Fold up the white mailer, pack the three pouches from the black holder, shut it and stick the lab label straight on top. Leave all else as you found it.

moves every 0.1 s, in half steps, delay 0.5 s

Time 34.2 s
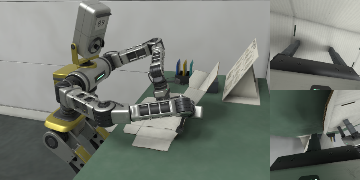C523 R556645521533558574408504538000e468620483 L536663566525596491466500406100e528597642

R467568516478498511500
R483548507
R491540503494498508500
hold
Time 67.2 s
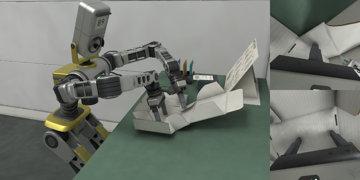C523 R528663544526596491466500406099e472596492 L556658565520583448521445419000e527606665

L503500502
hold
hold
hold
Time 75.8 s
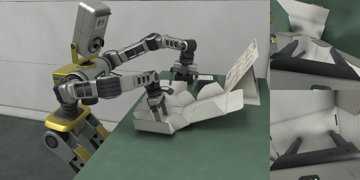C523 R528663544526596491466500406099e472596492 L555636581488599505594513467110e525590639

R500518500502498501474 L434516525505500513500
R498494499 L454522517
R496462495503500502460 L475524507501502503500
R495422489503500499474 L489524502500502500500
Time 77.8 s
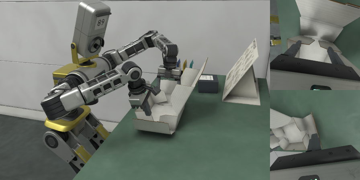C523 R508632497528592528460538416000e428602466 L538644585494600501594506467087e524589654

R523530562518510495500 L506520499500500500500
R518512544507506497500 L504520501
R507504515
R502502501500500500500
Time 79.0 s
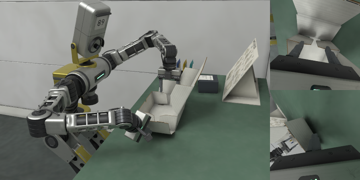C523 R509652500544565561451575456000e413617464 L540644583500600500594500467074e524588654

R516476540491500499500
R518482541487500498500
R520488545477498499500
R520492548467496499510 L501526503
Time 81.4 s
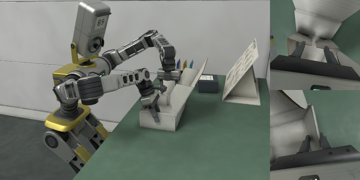C523 R521653528534593489466501406034e457592480 L539645581502600498594497467065e524588652

R505530496
R504526501501500503495
R503520502501500503495
R503520502
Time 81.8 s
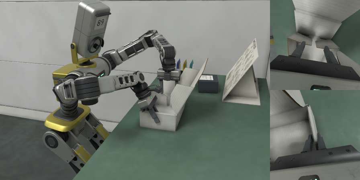C523 R521655527545588485467501406017e454592479 L539645581502600498594497467065e524588652

hold
hold
R503528502502502504508
R503538502
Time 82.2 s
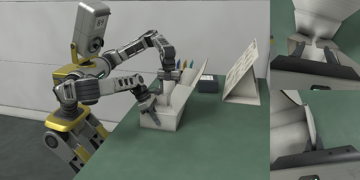C523 R521657526546587484467500406008e454593478 L539645581502600498594497467065e524588652

R503540502502500501508
R503538502
R503542502
R503546502500500500508
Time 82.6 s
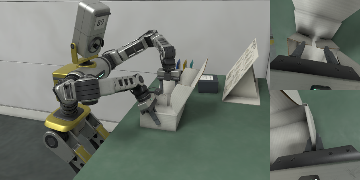C523 R521657526546587484467500406009e454593478 L539645581502600498594497467065e524588653

R503544502
hold
hold
hold
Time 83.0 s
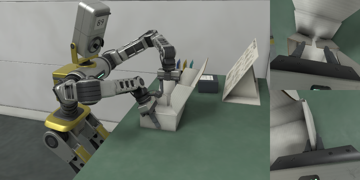C523 R521660526545588484466500406010e455594478 L539645581502600498594497467065e524588653

hold
hold
R507528500498498496500 L502484508504506505497
R508518498 L503448517503516502469
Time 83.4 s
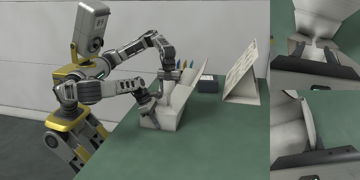C523 R521661526543589485466500406010e456595478 L539645581502600498594497467065e524588652

R509514497499498494500 L505436521497542493500
L504454529494570488477
R505516496 L506470533493582485500e489504558
L508476535491584484490e488510560
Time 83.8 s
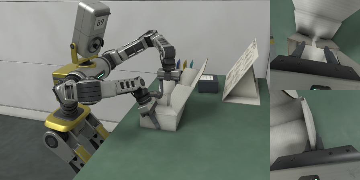C523 R521661526543589485466500406010e456595478 L539645582502600499594498466065e524588652

R503516495 L511482537494582484500e488518560
L515488542494580484500e486526559
L519494547495582482500e484532562
L522500552494580484500e480536564
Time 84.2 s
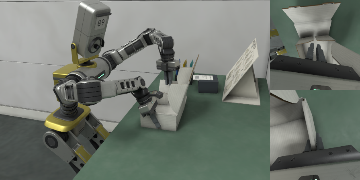C523 R522661526543589485467500405009e455595478 L540634587506600494574491433011e522586659

L528506558491566489500
L529512567482546497500
L535524580472516512500
L537536587462490527500
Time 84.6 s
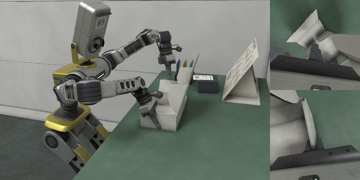C523 R522661526544589486467501405009e455595478 L542630596513598483519480404000e519590672

L528552568458480532500
L517564539458478529500
L505570506459480525500
R504516498 L495568482462482520500
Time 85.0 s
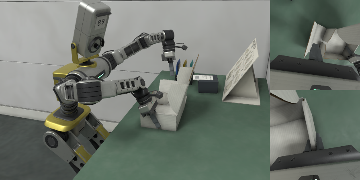C523 R522661526544589486467501405009e455595478 L548631610508594467477469408000e513600687

L483550454472486512500
L477528438484490506500
L485512455493494503500
L496506485
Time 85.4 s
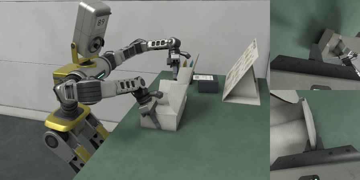C523 R522661526544589486467501405009e455595478 L553643623495579439499439421000e502612701

L501502498
hold
hold
hold
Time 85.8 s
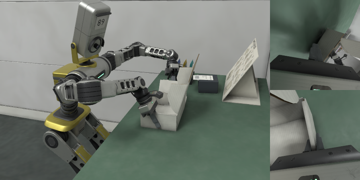C523 R522661526544589485467501405009e455595478 L549652613495566425512426434000e499617704

L495488479501500498500
L487476462501498498500
L485470458501498498500e512486489
L487472462502498497500e514480487
L488472460503498495500e517486485
L488472460503498495500e517490485
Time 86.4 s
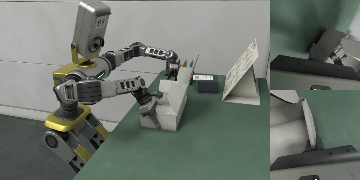C523 R522661526544589485467500405009e455595478 L549652612496566425512426434000e499617703

R503516495 L488478458506500492500e521482480
L487482455510500490500e525478474
L487486452516502484500
L487492452524506480510
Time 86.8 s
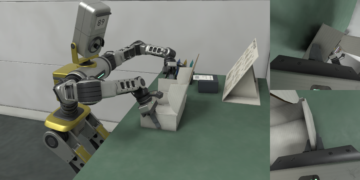C523 R522661526544589485467500405009e455595478 L546644602500567426511426433000e503614700

L487498455538512473508
L490504459551518465529
L493512471559524460500
L500518486563528461540
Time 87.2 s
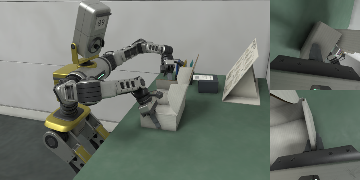C523 R522661526544589485467501405009e455595478 L543640594504571430506430429000e507610697

L505520493559520470524e524444409
R504516498 L502524497547508481500e515456418
L502534489528502490491
L503544482511502498475
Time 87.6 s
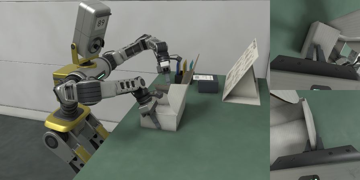C523 R522661526544589485467500406009e455595478 L540639585518587454484457411026e516600683

L502554489
L503556502
L504536505
hold
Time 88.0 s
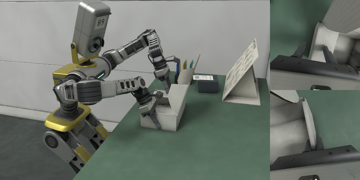C523 R522661526544589485467500406009e455595478 L540643583532594487469498405059e521588664

L502504501
hold
L502504501501500498492
L505506503498500492500
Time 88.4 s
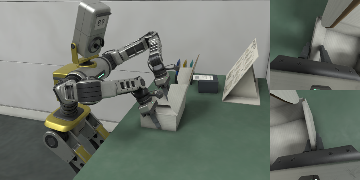C523 R522661526544589485467500406009e455595478 L541653582532594489468500405034e524591659

L508510506495500487486
L513514509496498485500
L513518509496498485494
L512526508
L508532506502498497492
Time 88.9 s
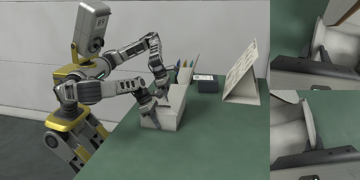C523 R522661526544589485467500406009e455595478 L541654582533594489468500405033e524592660

L505526506
L503522502502500501495
R502516497 L503518499501500503495
hold
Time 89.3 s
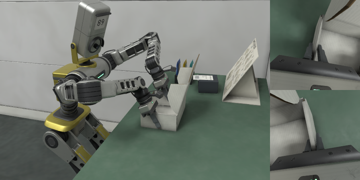C523 R522661526544589485467500406009e456595478 L542655583543589484468499405017e524593662

hold
L501526498
L501534498501498503508
L501544498
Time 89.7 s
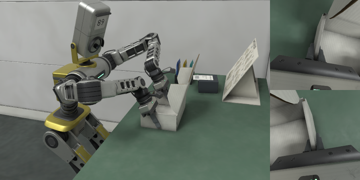C523 R522661526544589485467500406009e455595478 L542657583545588484468500405009e524594662

L501548498501500503508e507512490
L501546498
L503546499500500500500
L504544498
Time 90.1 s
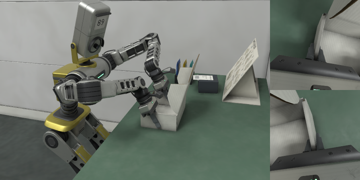C523 R522661526544589485467500406009e455595478 L542657583545588484468500405008e524594662

hold
hold
R505506496499498497510 L507518497499500494490
R507496497499498497512 L509496497499502494512
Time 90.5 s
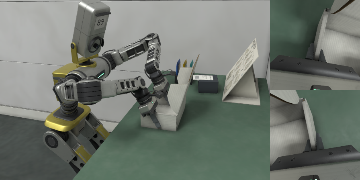C523 R522661526544589485467500406009e456595478 L542661584544589485468500405010e525594661

R508492496 L509490497
R506492499498500496513 L506488499497500493516
R502490501 L503490499
R499484502500500500503 L500482500498500499504
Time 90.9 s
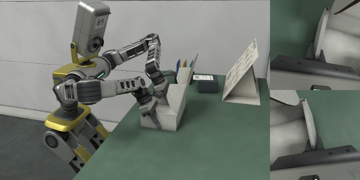C523 R522661526544589485467500406009e456595478 L542661584542589486468500405010e525595661

R492446502502500501500 L493444503501500503500
R481404504502500504509e469456503 L483404507502500504509
R455394508503500509500e460450502 L462396523503500507500
R433408509505500513521e453460497 L445408537505500513521
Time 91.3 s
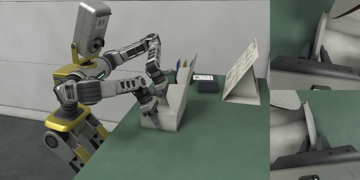C523 R523659525545588485468500405034e455594478 L543660583544589485467500405034e524594661

R409430508506502516500 L429428553507500517500
R389448506506502519521 L418446565506502519521
R382454506505502521500 L414454572508502520500e463490557
R382456506507502522521 L413456573508502520521e460492555
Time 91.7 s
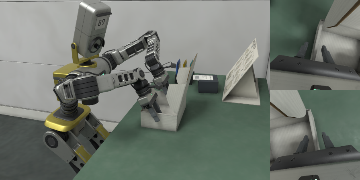C523 R521647526544589485468500405046e451589478 L541647584543589485467500405047e522589664

R382456506507502522500 L413454573508502520500e462498552
R390458504506502519500 L419458571508502520500e467500545
R433474502504502512500 L450476544505502513500
R477494501 L483494515
